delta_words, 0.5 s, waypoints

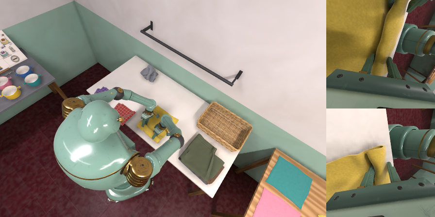R 4 1260 478, -41 85 -33, -55 -52 -65, 36. L -87 1254 583, -27 84 -47, -54 -54 -65, 36. Base. Camera 1288, 5 86 51, 100 -6 0

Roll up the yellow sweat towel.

R right 2 up 2 away 2 tipaway 6 tipright 5 open 7 L right 1 up 1 away 1 tipaway 6 tipright 5 open 7 B500500500
